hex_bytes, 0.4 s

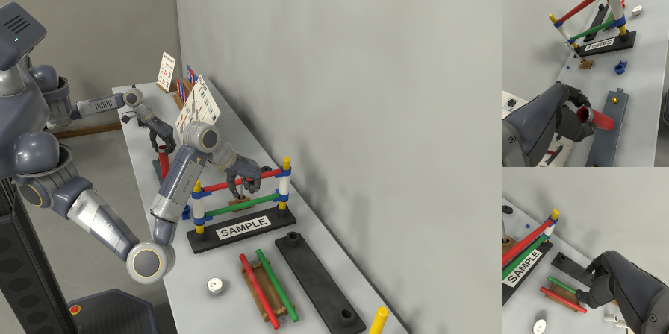R -4 668 807, 0 100 0, 93 0 37, 17, tips 15 24 124, 15 70 125, 6 44 74, -10 40 66, -22 39 59. L -336 857 1284, -1 100 0, -94 -1 34, 30, tips 17 -23 124, 24 -68 125, 5 -68 125, -10 -40 63, -21 -39 57. Base. Camera 1012, 1 59 81, 100 -2 0

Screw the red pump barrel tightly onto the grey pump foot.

806805801800800800D2F8008008008008008008008008008008008008008008007FF7F07FB80E80AC5ADBB7E77AC7DB7FA83F7EA8088297F88027FE7D47F87FF7EC800800800
